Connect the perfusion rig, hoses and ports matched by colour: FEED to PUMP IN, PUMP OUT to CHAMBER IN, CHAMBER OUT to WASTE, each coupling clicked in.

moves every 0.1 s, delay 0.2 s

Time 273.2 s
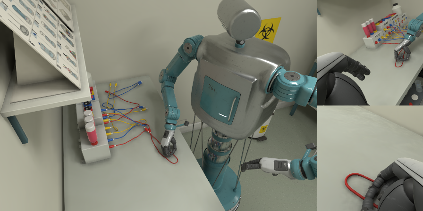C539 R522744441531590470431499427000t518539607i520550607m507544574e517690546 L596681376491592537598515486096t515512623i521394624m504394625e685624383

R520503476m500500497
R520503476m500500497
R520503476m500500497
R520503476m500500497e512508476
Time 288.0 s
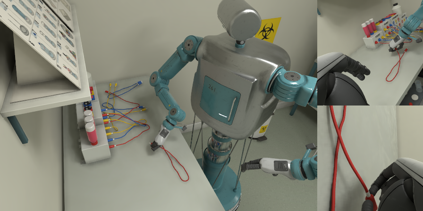C539 R495736452451585520462500407002t517534606i518558608m507544565e503685534 L596681376491592537598515486096t515512623i521394624m504394625e685624383

R499488500507474492500
R499484500509468490500t501504498i501495497m500501499
R500483500510467491500t501505497i501493496e468463505
R500485499509471493500t501506497
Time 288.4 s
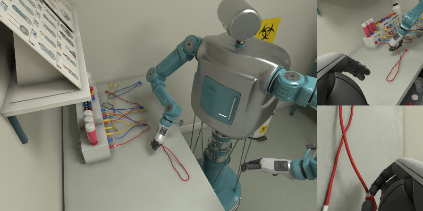C539 R495732452453588512491509401002t517534606i518558608m507544563e493675539 L596681376491592537598515486096t515512623i521394624m504394625e685624383

R500490499508479495500t501507496i502491495
R500494500505487496500t500509496
Rt500507497
Rt500504499i501495497
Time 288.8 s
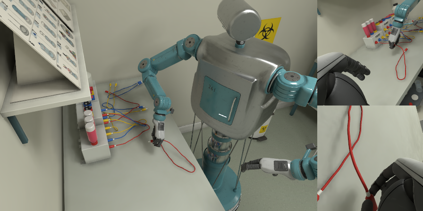C539 R495727451457590507528520406002t518534606i519558607m507545562e485665538 L596681376491592537598515486096t515512623i521394624m504394625e685624383

Rt500503499
hold
hold
B499498500
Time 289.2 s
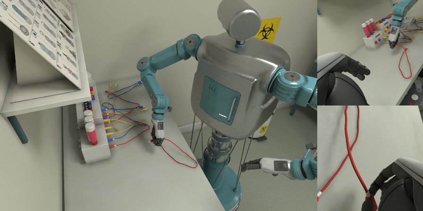C539 R495727452458591506531520407002t517534606i519558608m507545562e485665538 L596681376491592537598515486096t515512623i521394624m504394625e685624383

B495490500
B489476500
B484462501
B480453501
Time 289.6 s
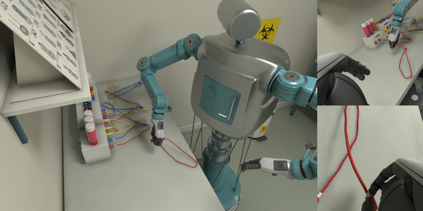C539 R494727454458591507531521407002t517534606i519558608m507545562e484665543 L596681378491592537598515486096t515512623i521394624m504394625e683624388

B478451501
B479455500
B484464500
B490477500
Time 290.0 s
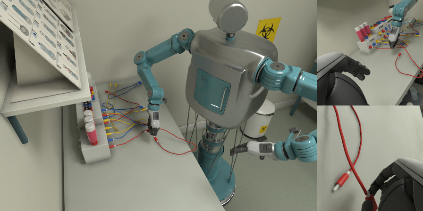C539 R488727473459591506531520407002t517534606i519558608m507545562e478665559 L590681397491592537598515486096t515512623i521394624m504394625e678624404

B496491500
hold
hold
hold
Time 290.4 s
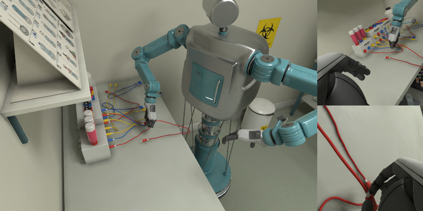C539 R484727485459591506531520407003t517534606i519558608m507545562e475665571 L586680409491593537598515486096t515512623i521394624m504394625e675624416

hold
hold
hold
hold
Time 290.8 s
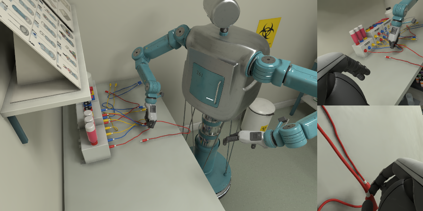C539 R485727484459591506531520407003t517534606i519558608m507545562e475665570 L586681408491592537598515486096t515512623i521394624m504394625e675624416

R500500500e508511503
Re516520506
Re520525507
Re522525505
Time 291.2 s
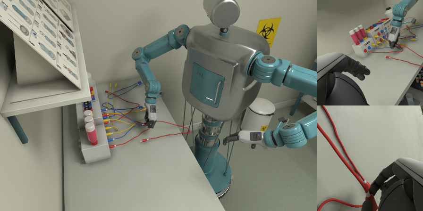C539 R485727484459591506531520407003t517534606i519558608m507545562e478669572 L586681408491592537598515486096t515512623i521394624m504394625e675624416

Re524525504
Re526525502
Re529525500
Re531525498
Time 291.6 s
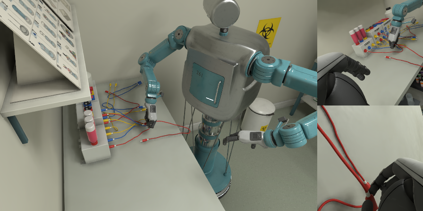C539 R485727484459591506531520407003t517534606i519558608m507545562e488679573 L586681408491592537598515486096t515512623i521394624m504394625e675624416

Re533524496
Re529521495
hold
hold
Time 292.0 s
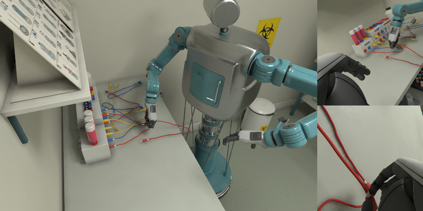C539 R485727484459591506531520407002t517534606i519558608m507545562e500689572 L586681408491592537598515486096t515512623i521394624m504394625e675624416

hold
hold
R494499506t502506498i501493496m500500501
R485498515500500501500t501507497i501492495
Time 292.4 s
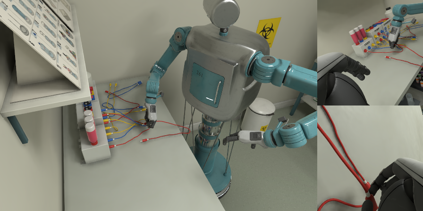C539 R485727484459591506531520407002t517534606i519558608m507545562e501689572 L586681408491592537598515486096t515512623i521394624m504394625e675624416

R471497528t501508497i501490495
R461496537499499501500e488477537
R454495543499499501500e487470541
R452495546500499502500e487466540
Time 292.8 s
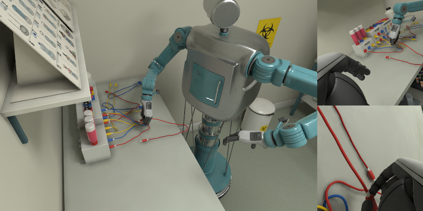C539 R474725494457590506531520407002t518534606i518557608m507545563e497683582 L586681408491592537598515486096t515512623i521394624m504394625e675624416

R450495547500500502500e488463536
R451497547500500502500e491463532
R451500547e492466526
R451504547500499502500e494471519
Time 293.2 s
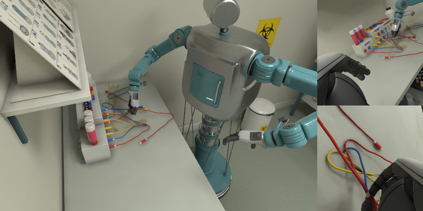C539 R456724511455589505531520407002t518534606i518557608m507545563e493672595 L586681408491592537598515486096t515512623i521394624m504394625e675624416

R451505546e495477513
R451506546500500502500e496485507
R454508541500500502500
R457510534
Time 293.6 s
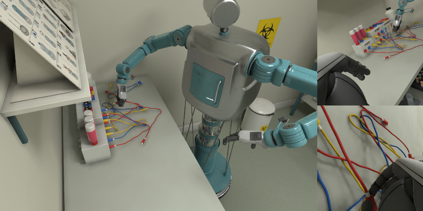C539 R432725533453588504531521407002t518534606i518557608m507545563e490658604 L586681408491592537598515486096t515512623i521394624m504394625e675624416

R463514520500499502500t501510496i502490494m500500499
R471518508
R481516500500500501500t501512495i502488493
R488511498t501514493i503486491
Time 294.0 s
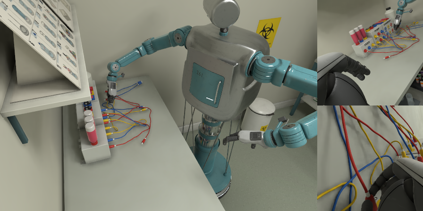C539 R417731542451587503532521408002t518534606i518557608m507545563e487663597 L586681408491592537598515486096t515512623i521394624m504394625e675624416

R495505498t501513494i502487492
Rt501508497i500491494
hold
hold
